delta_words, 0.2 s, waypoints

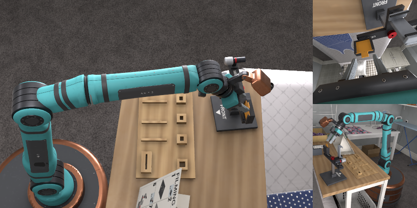R 276 1201 718, 62 78 5, -9 0 100, 47. Camera 1482, -2 86 51, 100 2 0

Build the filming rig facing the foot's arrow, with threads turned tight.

R left 31 up 39 near 3
